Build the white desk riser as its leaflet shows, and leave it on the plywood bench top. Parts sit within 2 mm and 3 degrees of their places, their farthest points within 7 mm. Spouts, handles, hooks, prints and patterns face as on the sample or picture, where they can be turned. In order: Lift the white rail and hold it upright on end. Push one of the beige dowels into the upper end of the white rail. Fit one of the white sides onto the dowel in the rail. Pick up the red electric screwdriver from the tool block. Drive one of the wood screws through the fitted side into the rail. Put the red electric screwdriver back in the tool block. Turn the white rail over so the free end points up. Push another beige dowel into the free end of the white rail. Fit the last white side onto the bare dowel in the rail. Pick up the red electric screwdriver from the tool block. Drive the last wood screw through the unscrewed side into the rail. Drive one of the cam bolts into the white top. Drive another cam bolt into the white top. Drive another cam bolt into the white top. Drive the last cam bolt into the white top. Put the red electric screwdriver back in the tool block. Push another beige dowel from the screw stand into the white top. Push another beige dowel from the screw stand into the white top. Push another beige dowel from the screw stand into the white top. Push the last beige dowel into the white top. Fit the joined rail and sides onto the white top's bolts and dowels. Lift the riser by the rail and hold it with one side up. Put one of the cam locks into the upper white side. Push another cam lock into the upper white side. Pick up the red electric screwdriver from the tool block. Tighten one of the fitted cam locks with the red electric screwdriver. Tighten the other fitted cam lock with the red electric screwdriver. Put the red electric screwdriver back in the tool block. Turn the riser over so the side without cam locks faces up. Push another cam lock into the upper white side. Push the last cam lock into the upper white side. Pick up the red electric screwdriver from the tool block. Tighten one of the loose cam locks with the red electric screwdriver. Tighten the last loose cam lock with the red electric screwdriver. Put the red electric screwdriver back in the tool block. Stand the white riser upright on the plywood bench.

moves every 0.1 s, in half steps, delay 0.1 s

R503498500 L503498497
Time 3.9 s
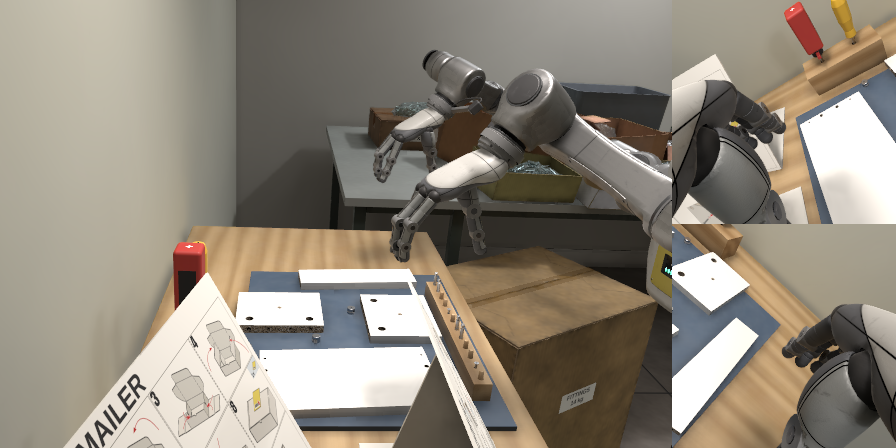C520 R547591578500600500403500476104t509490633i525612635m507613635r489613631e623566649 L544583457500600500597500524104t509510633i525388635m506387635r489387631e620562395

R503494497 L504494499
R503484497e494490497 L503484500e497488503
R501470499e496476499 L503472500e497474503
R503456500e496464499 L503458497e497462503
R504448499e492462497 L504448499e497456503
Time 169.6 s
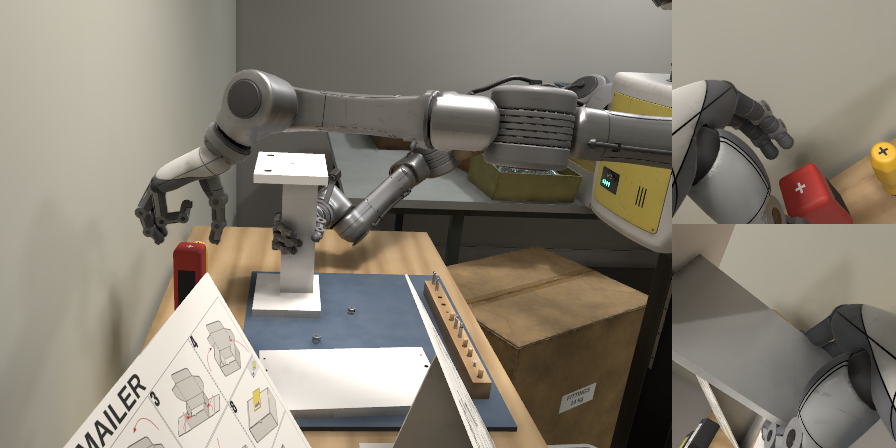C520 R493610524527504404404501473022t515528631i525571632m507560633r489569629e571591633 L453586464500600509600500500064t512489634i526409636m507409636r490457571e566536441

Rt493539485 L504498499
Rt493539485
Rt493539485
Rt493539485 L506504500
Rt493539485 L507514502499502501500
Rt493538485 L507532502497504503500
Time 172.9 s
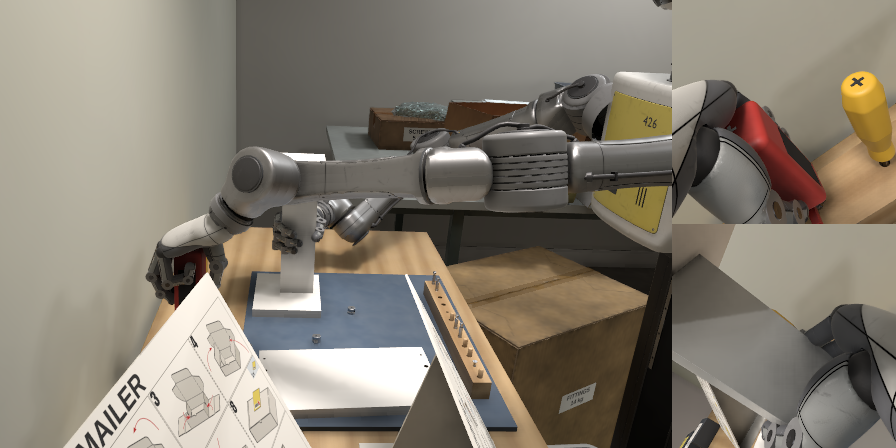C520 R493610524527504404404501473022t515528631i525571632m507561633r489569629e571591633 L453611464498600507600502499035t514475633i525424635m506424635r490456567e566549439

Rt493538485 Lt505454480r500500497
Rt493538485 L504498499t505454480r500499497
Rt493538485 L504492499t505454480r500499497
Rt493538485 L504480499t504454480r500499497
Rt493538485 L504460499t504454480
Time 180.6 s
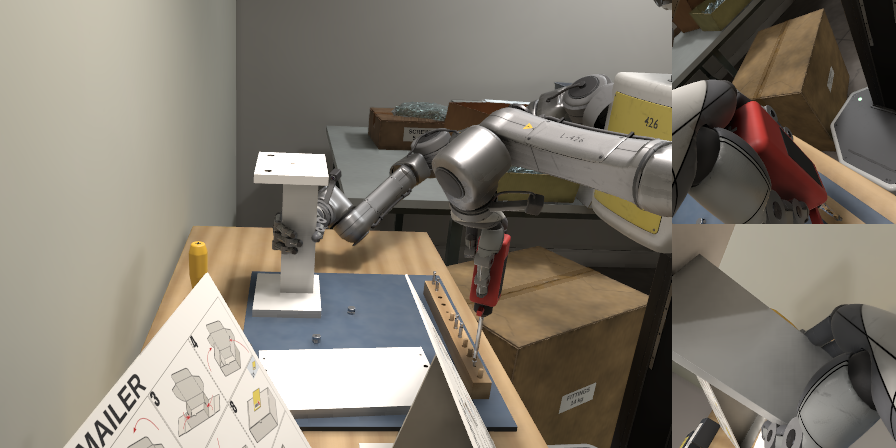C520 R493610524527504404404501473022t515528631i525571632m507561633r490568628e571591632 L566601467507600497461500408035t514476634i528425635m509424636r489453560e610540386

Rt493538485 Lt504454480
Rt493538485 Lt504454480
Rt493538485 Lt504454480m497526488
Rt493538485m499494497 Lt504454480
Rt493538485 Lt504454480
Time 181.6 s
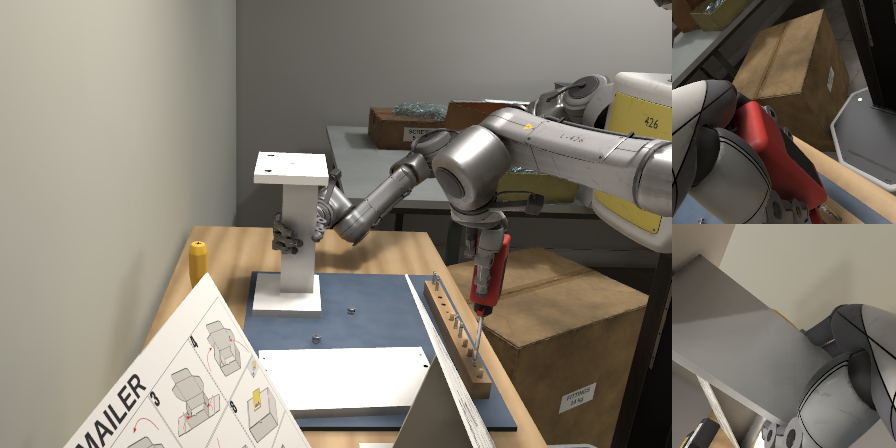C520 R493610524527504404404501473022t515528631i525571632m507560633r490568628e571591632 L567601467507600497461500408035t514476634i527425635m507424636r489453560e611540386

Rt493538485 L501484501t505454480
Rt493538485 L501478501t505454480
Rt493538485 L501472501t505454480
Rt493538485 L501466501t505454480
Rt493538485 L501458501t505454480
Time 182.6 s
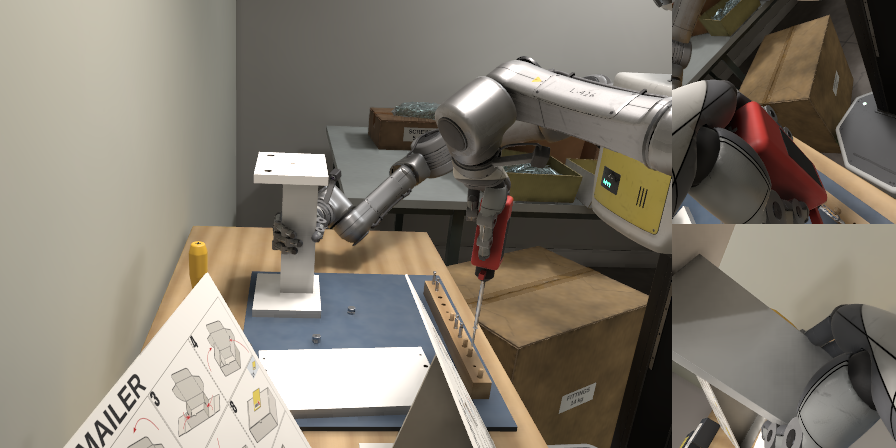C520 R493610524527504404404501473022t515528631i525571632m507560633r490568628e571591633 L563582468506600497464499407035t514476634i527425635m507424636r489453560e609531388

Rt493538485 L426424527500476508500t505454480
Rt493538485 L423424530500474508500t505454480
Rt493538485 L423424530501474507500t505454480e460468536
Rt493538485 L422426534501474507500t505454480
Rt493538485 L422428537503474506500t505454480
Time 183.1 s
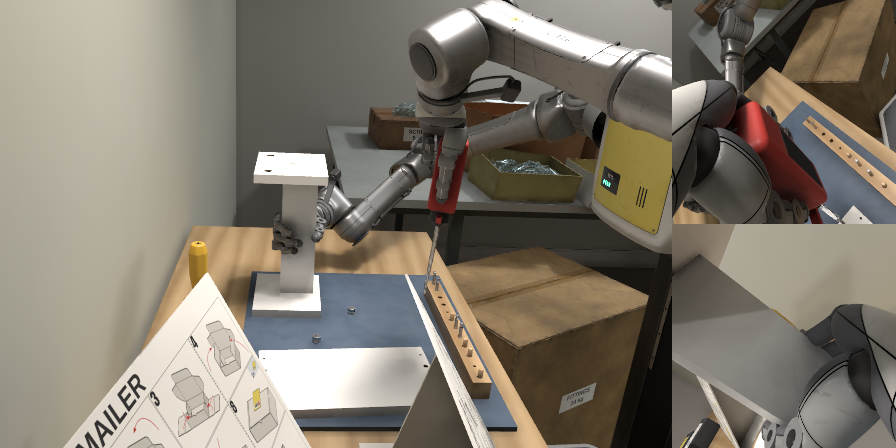C520 R493610524527504404404501473022t515528631i525571632m507560633r490568628e571591632 L543563475500600498485498401035t514476634i527425635m507424636r489453560e599523397

Rt493538485 L420430541501474504500t505454480
Rt493538485 L420432541501474504500t505454480
Rt493538485 L421432545503472503500t505454480i496524491e451470561
Rt493538485 L424432548503472503500t505454480e455466566
Rt493538485 L427432551504474501500t505454480e455466571
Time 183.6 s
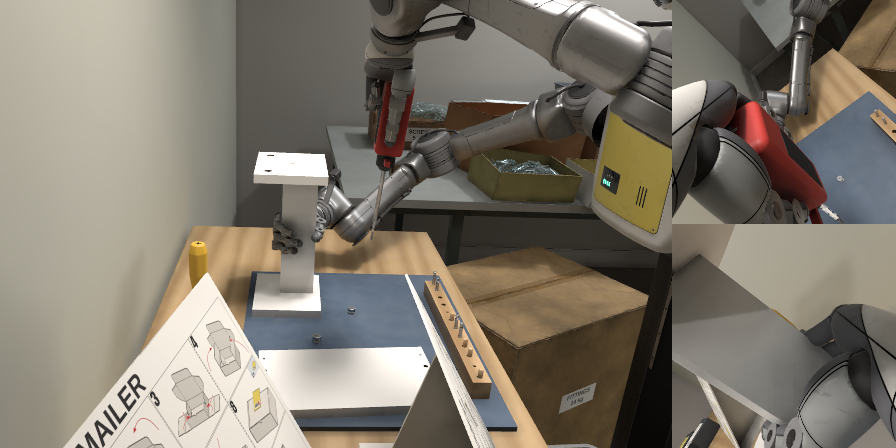C520 R493610524527504404404501473022t515528631i525571632m507560633r490568628e571591633 L522546486499600500509500400035t514476634i527425635m507424636r489453560e587515411

Rt493538485 L428436555503474500500t505454480e455468580
Rt493538485 L427436559503472500500t505454480e454468588
Rt493538485 L431438564503472500500t505454480e457466597
Rt493538485 L435440571501474499500t505454480e461466607
Rt493538485 L439446575503474497500t505454480e464468615
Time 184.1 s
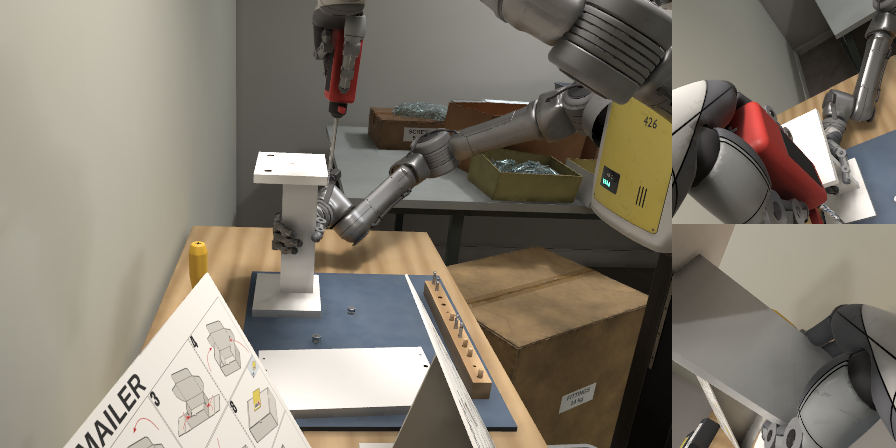C520 R493610524527504404404501473022t515528631i525571632m507560633r490568628e571591633 L504531500500600502530502405035t514476634i527425635m507424636r489453560e579508429

Rt493538485 L443454582501474496500t505454480e469474627
Rt493538485 L449468588501474496500t505454480e475482632
Rt493538485 L457488594500474497500t505454480e482490628
Rt493538485 L467508587500476497500t505454480
Rt493538485 L477528569500480497500t505454480
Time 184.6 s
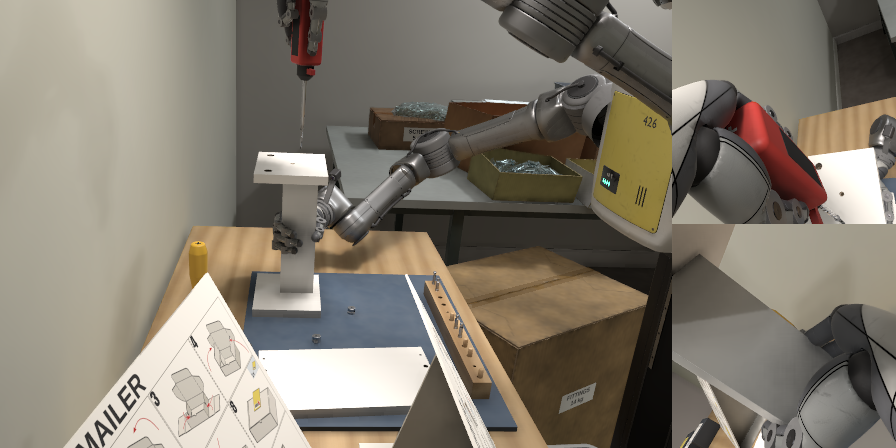C520 R493610525527503404404501473022t515528631i525571632m507560633r490568628e571591633 L489522524506600504553500415035t514476634i527425635m507424636r489453560e571501465

Rt493538485 L488536545501486499500t505454480
Rt493538485 L497532520t505454480
Rt493538485 L503520503t506454480
Rt493538485 Lt506454480
Rt493538485 Lt506454480
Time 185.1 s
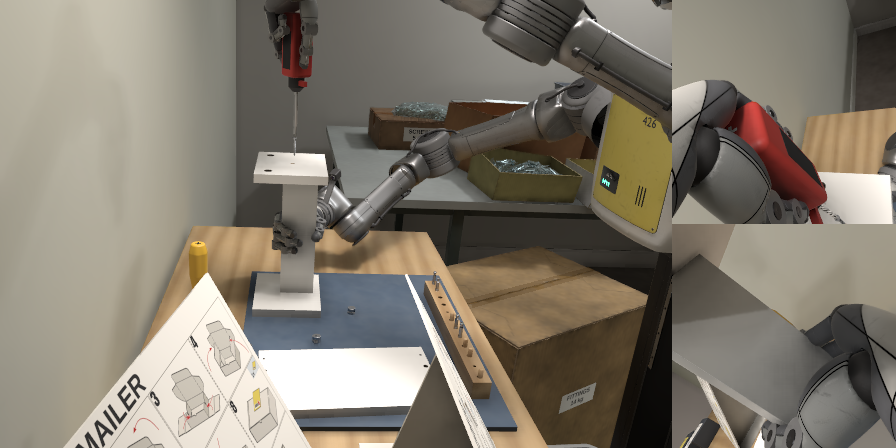C520 R493610525527504404404501473022t515528631i525571632m507560633r490568628e571591633 L486529533507600505560500420035t514476634i527425635m507424636r489453560e570504468

Rt493538485 Lt506454480
Rt493538485 Lt506454480
Rt493538485 Lt506454480
Rt493538485 Lt506454480
Rt493538485 L506498494t506454480
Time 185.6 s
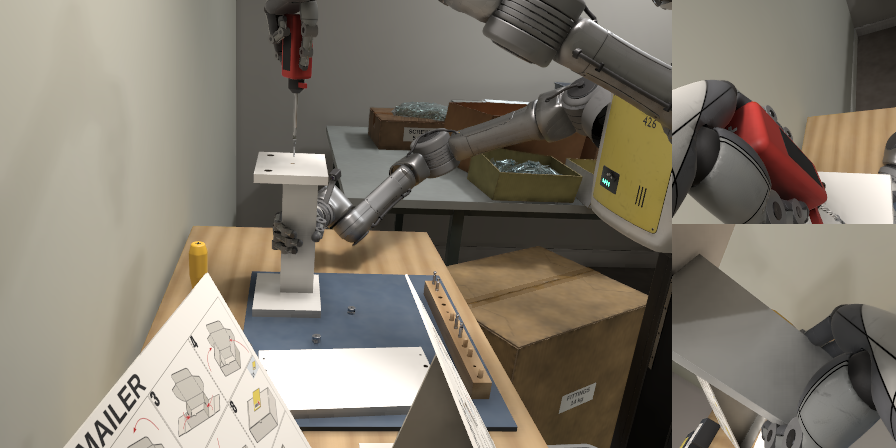C520 R493610525527504404404501473022t515528631i525571632m507560633r490568628e571591633 L486529533506600505560500420035t514476634i527425635m507424636r489453560e570505467

Rt493538485 Lt506454480
Rt493538485 L506496494t506454480
Rt493538485 Lt506454480
Rt493538485 Lt506454480
Rt493538485 Lt506454480i496525491
Rt493538485 L504498496t506454480
Rt493538485r500497500 L503502497t506454480
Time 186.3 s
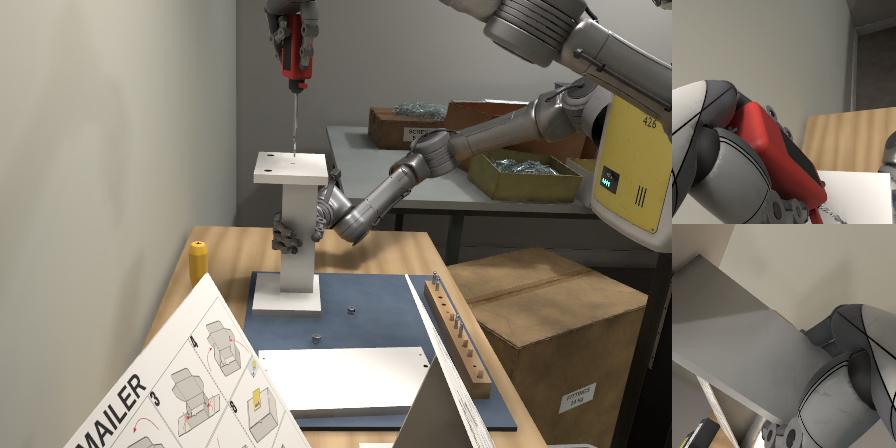C520 R493610525527504404404501473022t515528631i525571632m507560633r490568628e571591633 L487529532506600505560500420035t514476634i527425635m507424636r489453560e570505466

Rt493538485 L503506497t506454480
Rt493538485r500496499 L501510499t506454480
Rt493538485r500495499 L500510497t506454480
Rt493538485 L503508497t506454480
Rt493538485 L504506496t506454480
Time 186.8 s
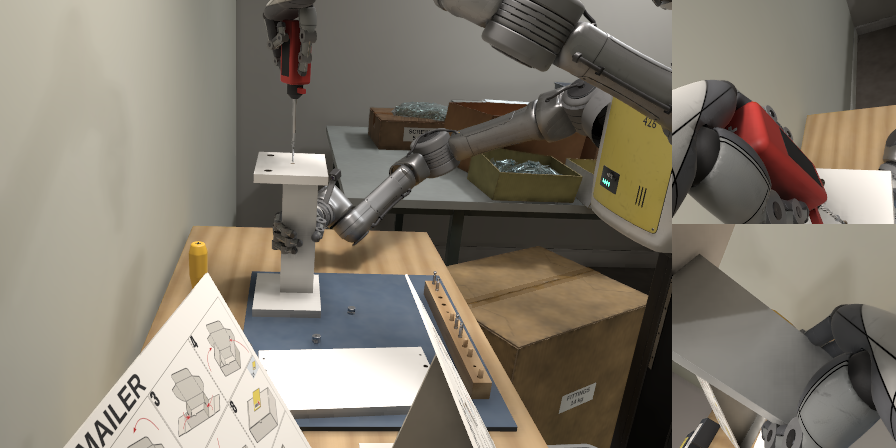C520 R493610525527504404404501473022t515528631i525571632m507560633r490569629e571591633 L486532532506600505560500420035t514476634i527425635m507424636r489453560e569506466

Rt493538485 L504508496t506454480
Rt493538485 L504512499t506454480
Rt493538485 L504514499t506454480
Rt493538485 L504512499t506454480e500508500
Rt493538485 L506508497t506454480e499504501
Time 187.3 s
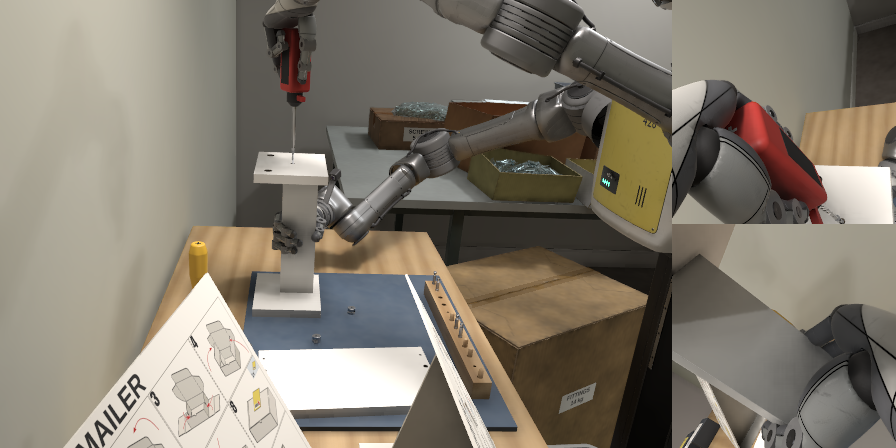C520 R493610525527504404404501473022t515528631i525571632m507560633r490569629e571591633 L486536532506600505560500420035t514476634i527425635m507424636r489453560e569508463

Rt493538485 L504504496t506454480e499504504
Rt493538485 Lt506454480e498506507
Rt493538485 Lt506454480
Rt493538485 Lt506454480
Rt493538485 Lt506454480
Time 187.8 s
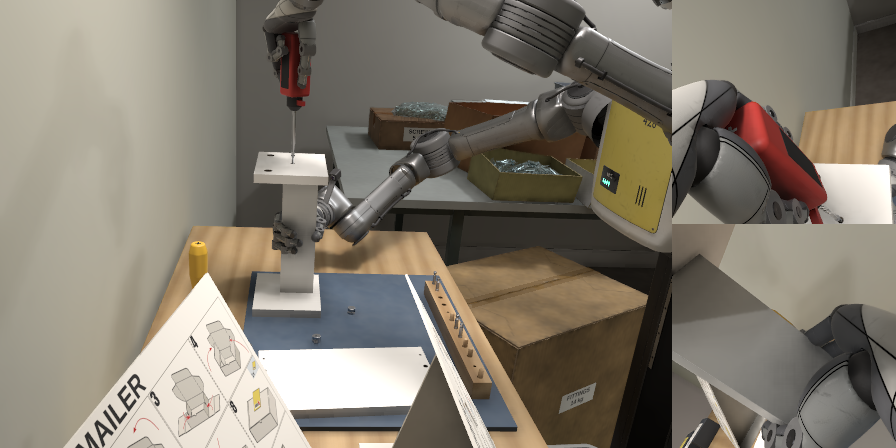C520 R493610525527504404404501473022t515528631i525571632m507560633r490569629e571591633 L486537532506600505560500420035t514476634i527425635m507424636r489453560e569508463

Rt493538485 Lt506454480
Rt493538485 L504498499t506454480
Rt493538485 L504500499t506454480
Rt493538485 L504504499t506454480
Rt493538485 L504506499t506454480
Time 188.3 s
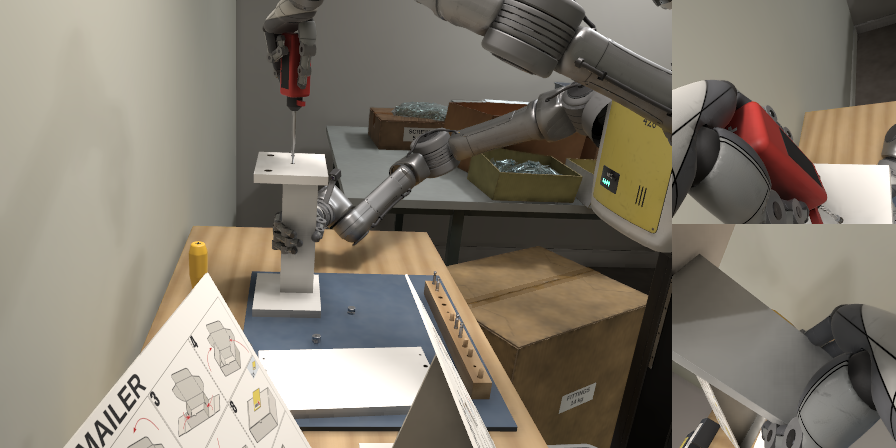C520 R493610525527504404404501473022t515528631i525571632m507560633r490569629e571591633 L486537532506600505560500420035t514476634i527425635m507424636r489453560e569508463

Rt493538485 L503510497t506454480
Rt493538485 L501512499t506454480
Rt493538485 L501514499t506454480
Rt493538485 Lt506454480
Rt493538485 Lt506454480
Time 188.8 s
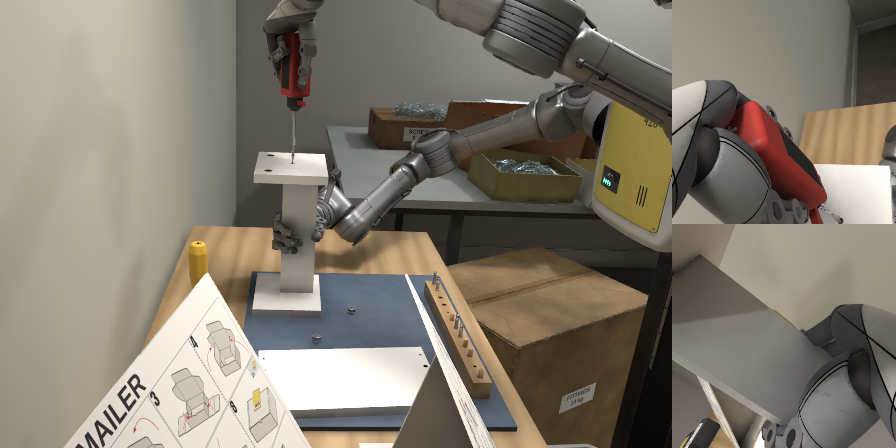C520 R493610525527504404404501473022t515528631i525571632m507560633r490569629e571591632 L486537532506600505560501420035t514476634i527425635m507424635r489453560e569508463

Rt493538485 Lt506454480m498525489
Rt493538485 L503514497t506454480
Rt493538485 Lt506454480
Rt493538485 L501514496t506454480i496525491
Rt493538485 Lt506454480
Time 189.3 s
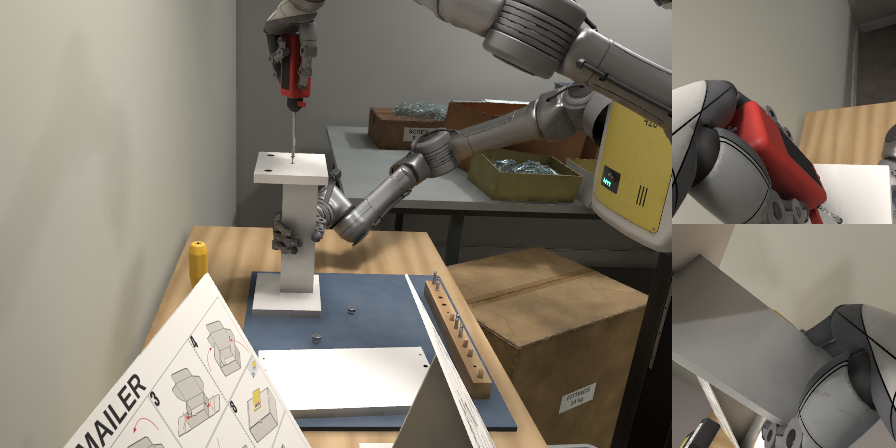C520 R493610525527504404404501473022t515528631i525571632m507560633r490569629e571591632 L486538532506600505560501420035t514476634i527425635m506424635r489453560e568508462

Rt493538485 L500514497t506454480
Rt493538485 L501514499t506454480
Rt493538485 L503514497t506454480
Rt493538485 Lt506454480
Rt493538485 L501514496t506454480
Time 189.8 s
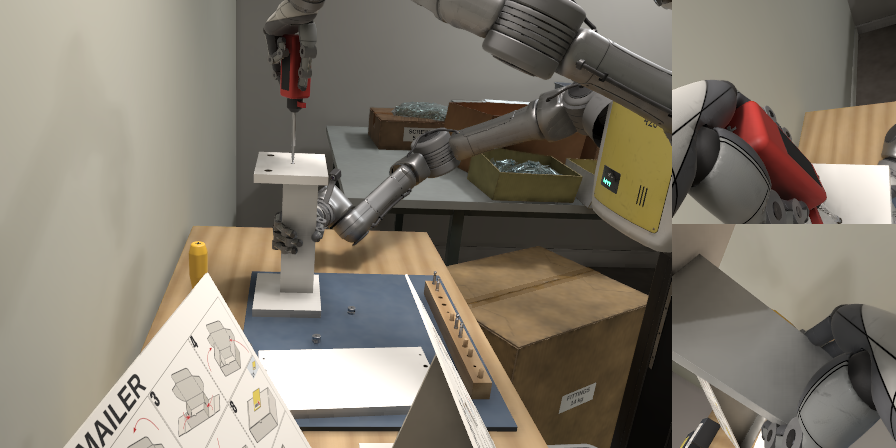C520 R493610525527504404404501473022t515528631i525571632m507560633r490569629e571591632 L486538532506600505560501420035t514476634i526424635m506424635r489453560e568508462

Rt493538485 Lt506454480
Rt493538485 L500516497t506454480
Rt493538485 Lt506454480
Rt493538485 Lt506454480
Rt493538485 Lt506454480
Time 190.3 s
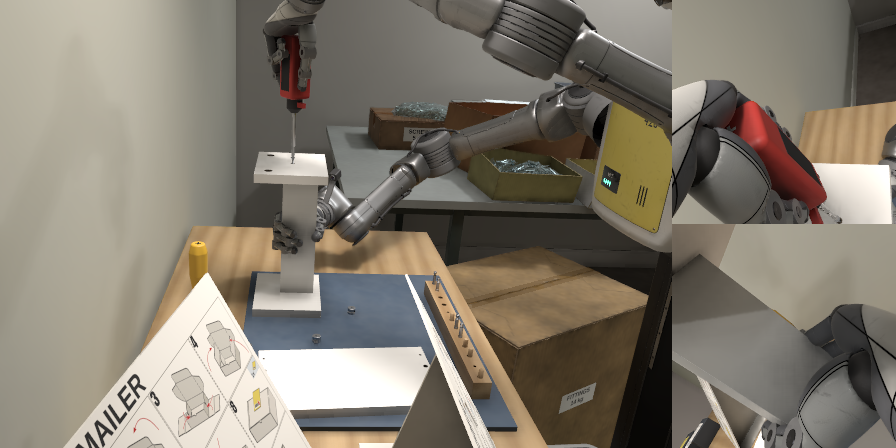C520 R493610525527504404404501473022t515528631i525571632m507560633r490569629e571591632 L486538532506600506560501420035t514476634i526424635m506424635r489453560e568509462

Rt493538485 L503516497t506454480
Rt493538485 Lt505454481
Rt493538485 L501516496t505454481
Rt493538485 Lt505454481
Rt493538485 Lt505454480
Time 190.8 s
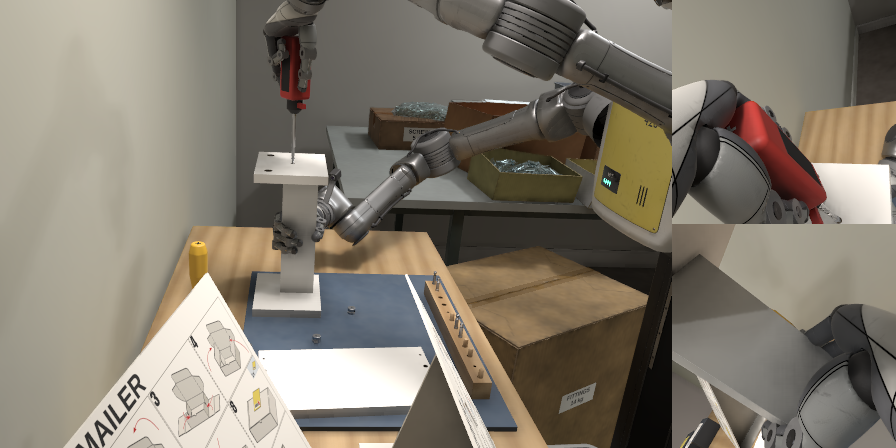C520 R493610525527504404404501473022t515528631i525571632m507560633r490569629e571591632 L486539532506600506560501420035t514476634i526424635m506424635r489453560e568509462

Rt493538485 L500516497t505454480
Rt493538485 Lt505454481
Rt493538485r500494498 L503516497t505454481
Rt493538485 L503516497t505454481
Rt493538485 L501518496t505454481
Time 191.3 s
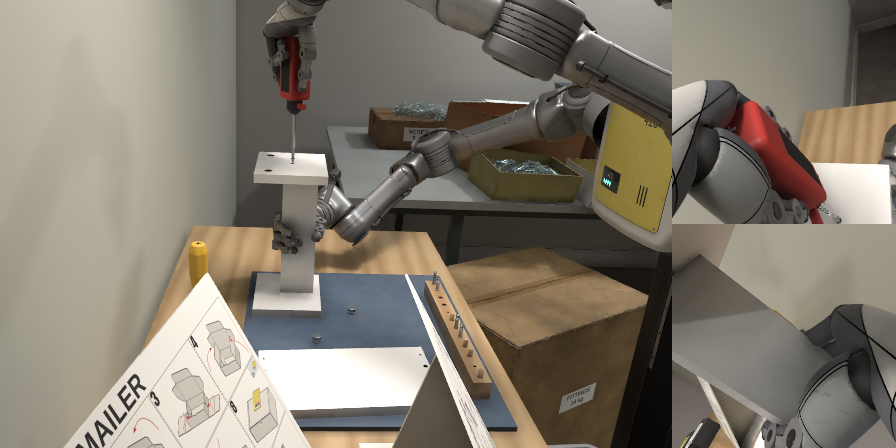C520 R493610525527504404404501473022t515528631i525571632m507560633r490568628e571591632 L486539532506600506560501420035t514476634i526424635m506424635r489453560e568509462

Rt493538485r500496499 Lt505454481
Rt493538485 Lt505454481
Rt493538485 Lt504454481
Rt493538485 L500518497t504454481
Rt493538485 Lt504454481
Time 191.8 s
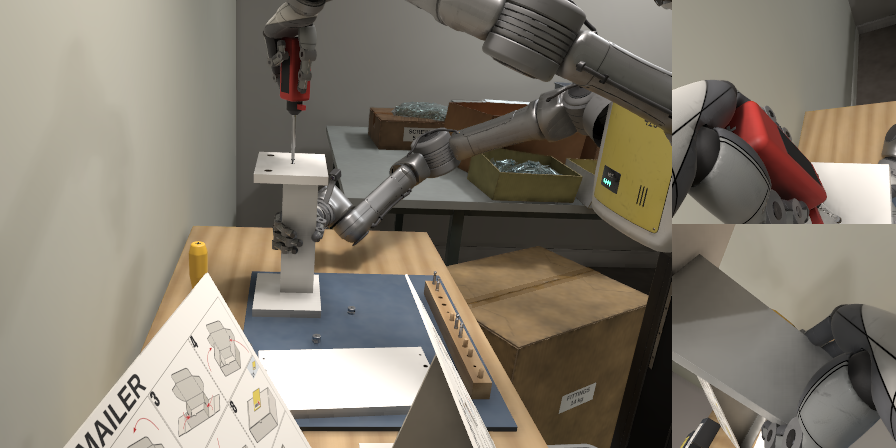C520 R493610525527503404404501473022t515528631i525571632m507560633r490568628e571591632 L486539532506600506560501420035t514476634i526424635m506424635r489453560e568509462

Rt493538485 Lt504454481
Rt493538485 L501518496t504454481
Rt493538485 Lt504454481
Rt493538485 L501518496t504454481
Rt493538485 Lt504454481
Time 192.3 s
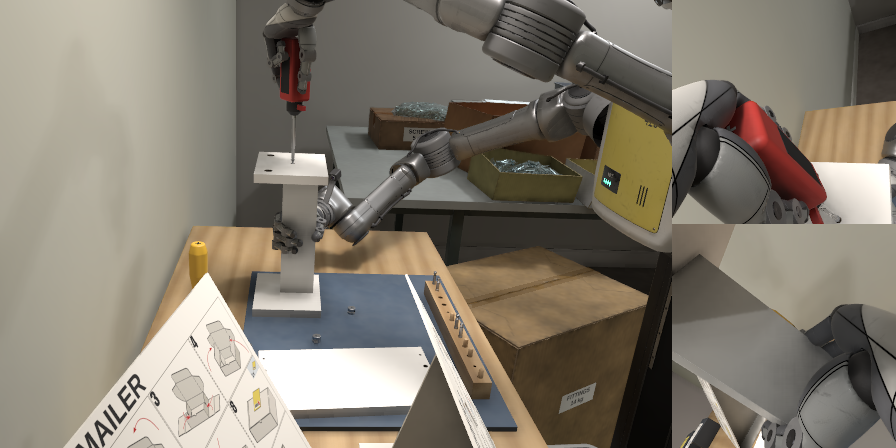C520 R493610525527503404404501473022t515528631i525571632m507560633r490568628e571591632 L486539532506600506560501420035t514476634i526424635m506424635r489453560e568509462

Rt493538485 L501520499t504454481
Rt493538485 Lt504454481
Rt493538485 Lt506453479i497525492
Rt493538485 L501520496t506453479
Rt493538485 Lt506453479
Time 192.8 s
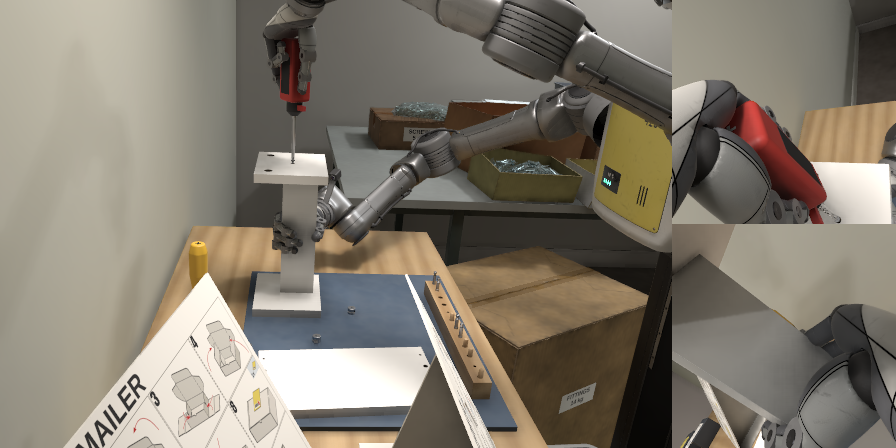C520 R493610525527503404404501473022t515528631i525571632m507560633r490568628e571591632 L486540532506600506560501420035t514476634i526424635m506424635r489453560e568509462

Rt493538485 Lt506453479
Rt493538485 L500520497t506453479
Rt493538485 Lt506453479
Rt493538485 Lt506453479
Rt493538485 L501520496t506453479
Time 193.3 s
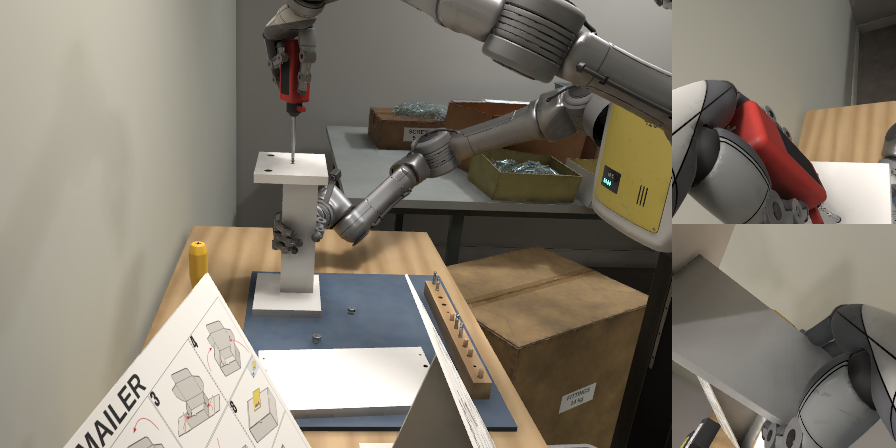C520 R493610525527503404404501473022t515528631i525571632m507560633r490568628e571591632 L486540532506600506560501420035t514476634i526424635m506424635r489453560e568510462

Rt493538485 L501522496t506453479
Rt493538485 Lt506453479
Rt493538485 Lt506453479
Rt493538485 L500522497t506453479
Rt493538485 Lt506453479
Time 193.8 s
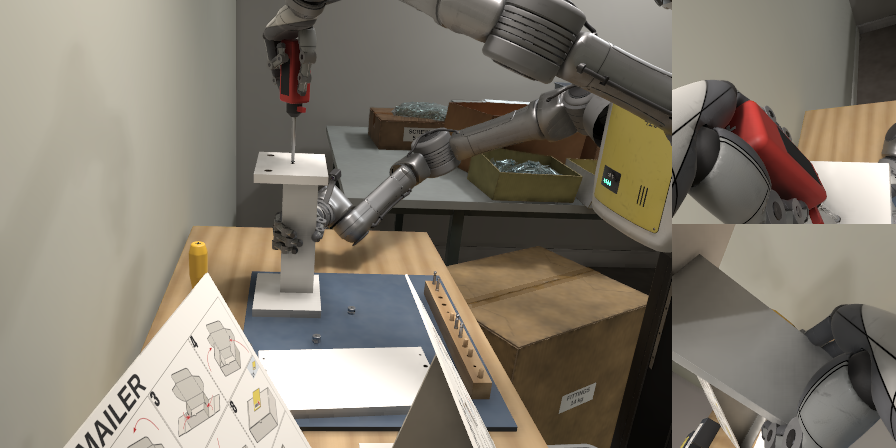C520 R493610525527503404404501473022t515528631i525571632m507560633r490568628e571591632 L486540532506600506560501420035t514475634i526424635m506424635r489453560e568510461

Rt493538485 Lt506453479
Rt493538485 L500522497t506453479
Rt493538485 L500524497t506453479
Rt493538485 L501526499t506453479
Rt493538485 L503528497t506453479
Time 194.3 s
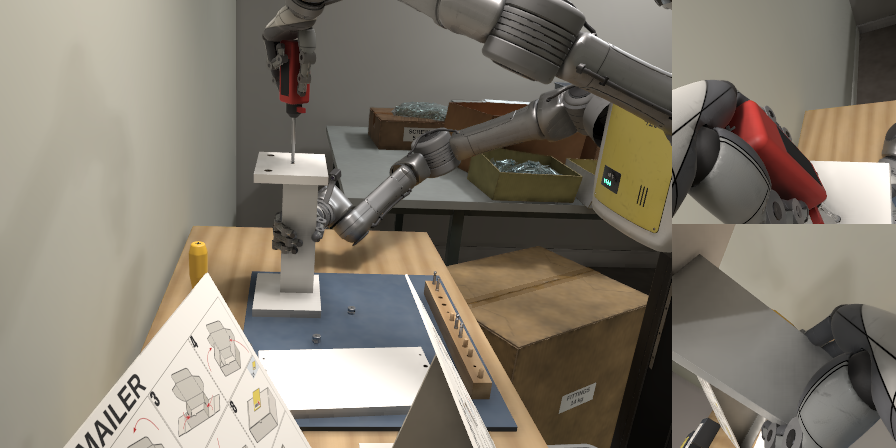C520 R493610525527503404404501473022t515528631i525571632m507560633r490568628e571591632 L486540532506600506561501420035t514475634i526424635m506424635r489453560e568510461

Rt493538485 L501532496t506453479
Rt493538485 L499536496t506453479
Rt493538485 L500536497t506453479
Rt493538485 L500536497t506453479
Rt493538485 Lt506453479
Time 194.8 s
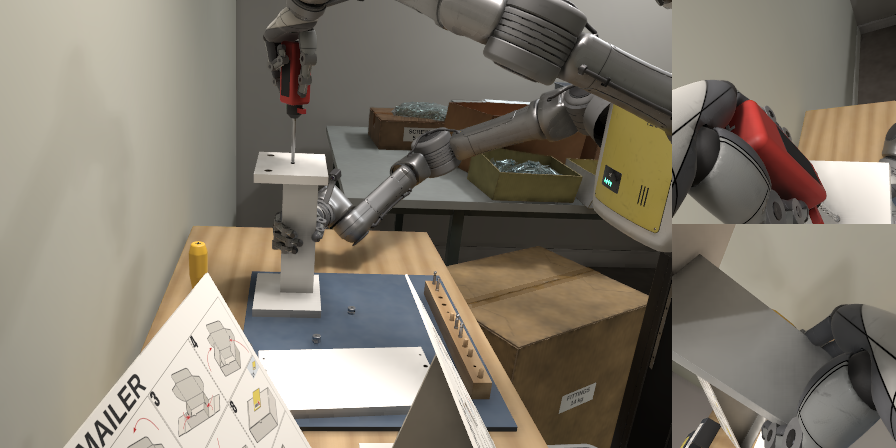C520 R493610525527503404404501473022t515528631i525572632m507560633r490568628e570591632 L486541532506600506561502421035t514475633i526424635m506424635r489453560e568510460

Rt493538485 L499536499t506453479
Rt493538485 Lt506453479
Rt493538485 L500534497t506453479
Rt493538485 Lt506453479
Rt493538485 Lt506453479
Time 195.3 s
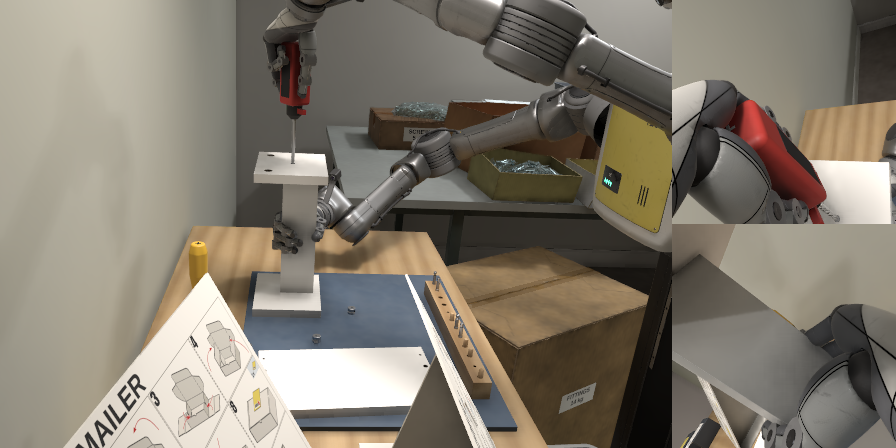C520 R493610525527503404404501473022t515528631i525571632m507560633r490568628e570591632 L486541532506600506561501421035t514475633i526424635m505424635r489453560e568511461

Rt493538485 Lt506453479
Rt493538485 Lt506453479
Rt493538485 Lt506453479
Rt493538485 Lt506453479
Rt493538485 Lt506454479
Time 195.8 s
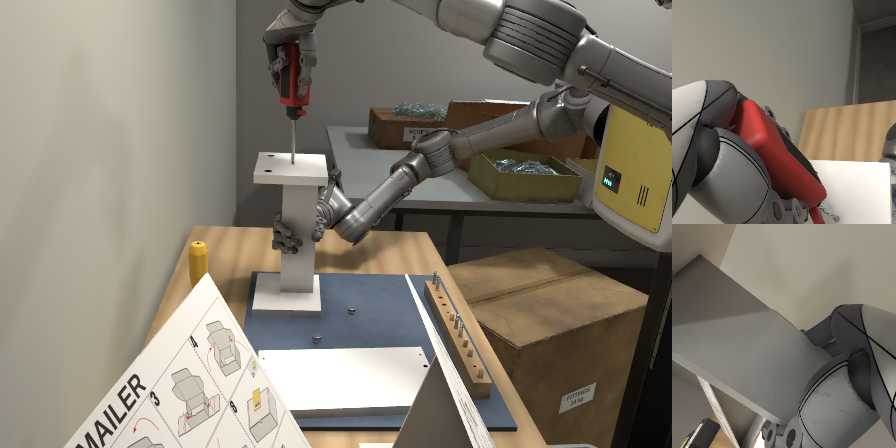C520 R493610525527503404404501473022t515528631i525571632m507560633r490568628e571591632 L486541532506600506561501421035t514475633i526423635m505424635r489453560e568511460

R499500499t493538485 Lt506454479
Rt493538485 Lt506454479
Rt493538485 Lt506454480
Rt493538485 Lt506454480
Rt493538485 Lt506454480
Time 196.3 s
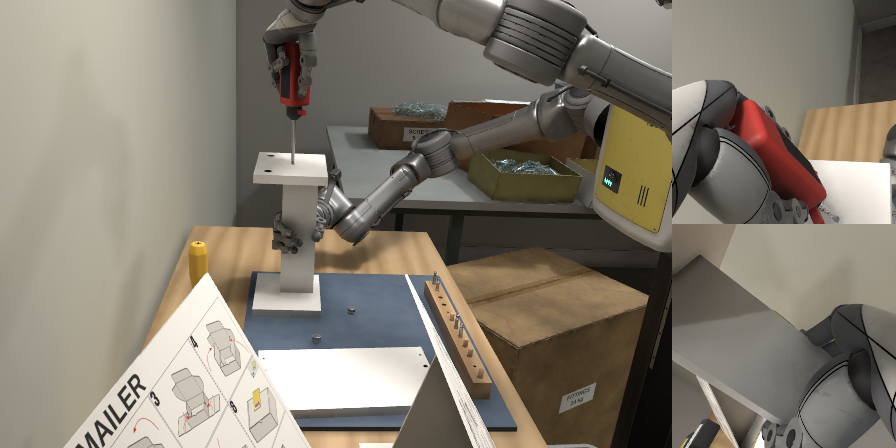C520 R493610525527503404404501473022t515528631i525571632m507560633r490568628e571591632 L486541532506600506561501421035t514475633i526423635m505424635r489453560e568511460

Rt493538485 Lt506454480
Rt493538485 Lt506454480
Rt493538485 Lt506454480
Rt497531490i499490498m500496499r500497500 Lt506454480
R501502499t497512497i500496499m500498499r500499500 L500526497t506454480
R503502497500498500500t500500499i500501500m500501500r500500499 L500522497t506454480
Rt500500499r500500499 L500510497t506454480
Rt500501500m500501500r500501500 L501496499t506454480
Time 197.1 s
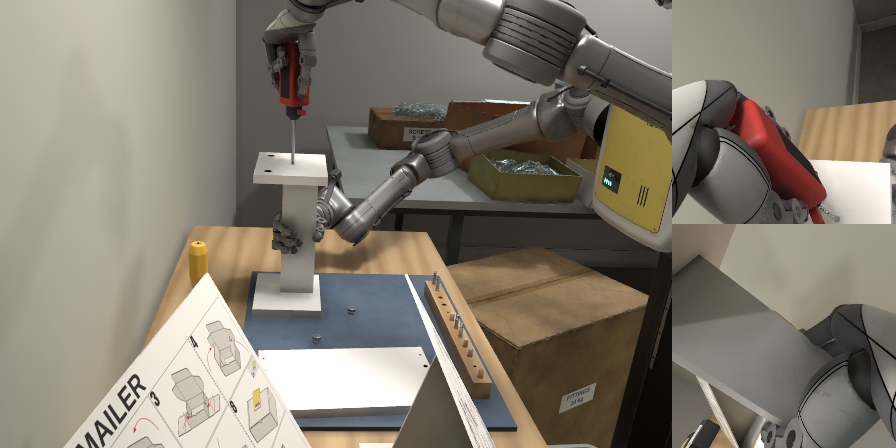C520 R493610525527503404404501473026t515525631i525573632m507562633r490569628e571591632 L486541532506600506561501421035t514475633i526423635m505424635r489453560e568511461

R504500499t500501500i500501500m500501500 L503480497499504501500t506454480
Rt500499500i500502500m500503500r500503501 L506466497t506453480
Rt499495501i500508502m500510501r500509501 L507464496t506453480
Rt498489502i500515502m500517501r500513502 L507474499t506453480
Rt498486502i499521502m500521502r499515502 L506486497t506453480
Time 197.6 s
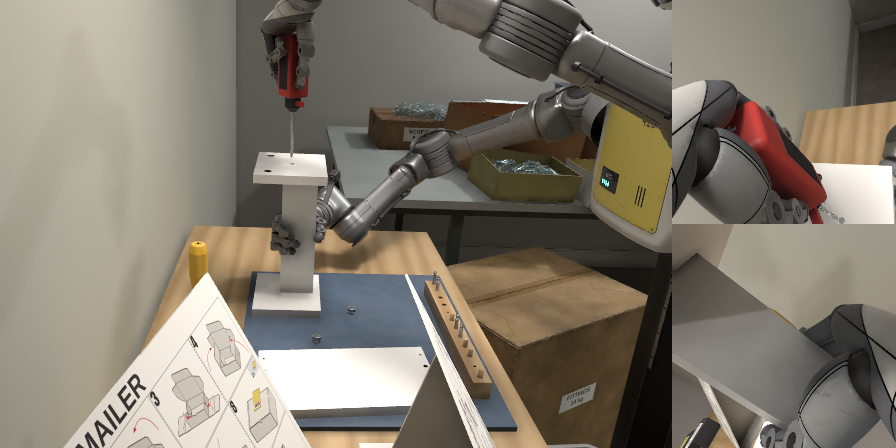C520 R493610525528503404404501472037t514521632i525580634m507569634r490576629e571591633 L486536532506600505560500420035t514476633i526424635m506424635r489453560e568508463

Rt498487502i499518501m500520502r499515502 Lt506453480
Rt498489501i500512501m500516501r499513501 Lt506453480
Rt498490500i500508500m499513500r500512500 Lt506453479
R504496499t498490500i500507500m499512500r500511500 Lt506453479
Ri500506500m500509500r500509500 Lt506453480
